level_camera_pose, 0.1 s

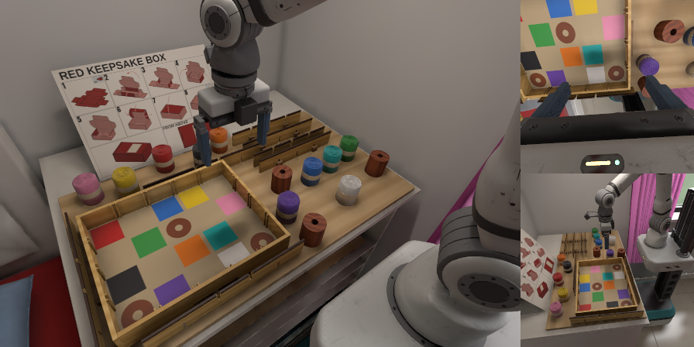R -30 335 427, 0 100 0, 82 0 57, 110. Base. Camera 593, 3 68 73, 100 -5 0
R492584357500600500582500557110 B500500500

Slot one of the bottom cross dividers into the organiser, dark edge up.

R493584359500600500584500555070
